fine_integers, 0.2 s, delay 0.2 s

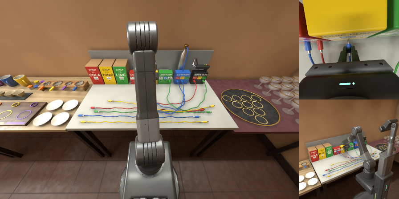R 665 -14 51, 38 0 -92, 1 -100 0, 14. Base. Head 0 46. Camera -87 0 600, 70 0 -72, 0 -100 0
66468,-1437,5135,30804,96,6152,1381,0,0,0,-25,7993

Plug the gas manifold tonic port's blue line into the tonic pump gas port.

68370,-1433,5003,30751,88,6418,23,-5,3,-1,-20,7994
